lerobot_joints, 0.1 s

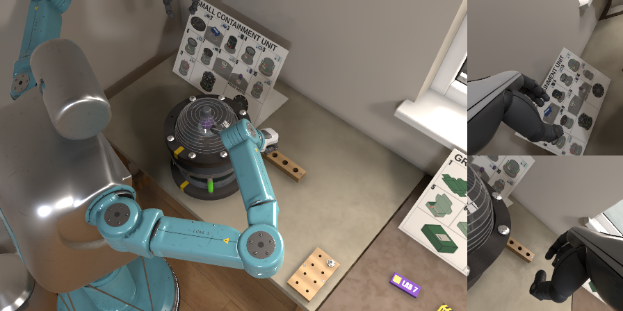R joints 105 55 -86 123 63 -78 65, 514 -195 978, 0 0 -100, 99 11 -1, 14, tips 18 27 106, 17 68 108, 7 44 74. L joints 128 56 -93 90 94 -74 19, 580 300 1122, 0 0 -100, -96 29 0, 49, tips 16 -15 124, 21 -79 125, 4 -79 125. Torso joints 234. Base. Camera 9 -752 2050, 34 46 -82, 81 -59 0
{"right_j1.pos": 105.1, "right_j2.pos": 54.5, "right_j3.pos": -86.1, "right_j4.pos": 123.0, "right_j5.pos": 63.1, "right_j6.pos": -78.0, "right_j7.pos": 64.6, "right_grip.pos": 15, "right_thumb_x.pos": 17.7, "right_thumb_y.pos": 26.7, "right_thumb_z.pos": 106.2, "right_index_x.pos": 17.1, "right_index_y.pos": 68.0, "right_index_z.pos": 107.7, "right_middle_x.pos": 6.6, "right_middle_y.pos": 43.5, "right_middle_z.pos": 73.8, "left_j1.pos": 128.1, "left_j2.pos": 56.5, "left_j3.pos": -92.9, "left_j4.pos": 90.4, "left_j5.pos": 93.8, "left_j6.pos": -74.4, "left_j7.pos": 19.2, "left_grip.pos": 51, "left_thumb_x.pos": 15.7, "left_thumb_y.pos": -14.8, "left_thumb_z.pos": 124.4, "left_index_x.pos": 21.4, "left_index_y.pos": -78.7, "left_index_z.pos": 124.9, "left_middle_x.pos": 4.0, "left_middle_y.pos": -78.9, "left_middle_z.pos": 125.0, "t1.pos": 234.2, "forward.pos": 0.0, "left.pos": 0.0, "turn_left.pos": 0.0}

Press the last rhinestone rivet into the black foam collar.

{"right_j1.pos": 100.7, "right_j2.pos": 62.3, "right_j3.pos": -87.0, "right_j4.pos": 122.1, "right_j5.pos": 60.5, "right_j6.pos": -71.7, "right_j7.pos": 58.5, "right_grip.pos": 15, "right_thumb_x.pos": 17.6, "right_thumb_y.pos": 26.7, "right_thumb_z.pos": 106.2, "right_index_x.pos": 17.5, "right_index_y.pos": 67.2, "right_index_z.pos": 107.9, "right_middle_x.pos": 6.6, "right_middle_y.pos": 43.5, "right_middle_z.pos": 73.9, "left_j1.pos": 128.1, "left_j2.pos": 56.5, "left_j3.pos": -92.9, "left_j4.pos": 90.4, "left_j5.pos": 93.8, "left_j6.pos": -74.4, "left_j7.pos": 19.2, "left_grip.pos": 51, "left_thumb_x.pos": 15.6, "left_thumb_y.pos": -14.8, "left_thumb_z.pos": 124.4, "left_index_x.pos": 21.3, "left_index_y.pos": -78.1, "left_index_z.pos": 124.9, "left_middle_x.pos": 4.0, "left_middle_y.pos": -78.3, "left_middle_z.pos": 124.9, "t1.pos": 234.2, "forward.pos": -0.1, "left.pos": -0.3, "turn_left.pos": 0.0}
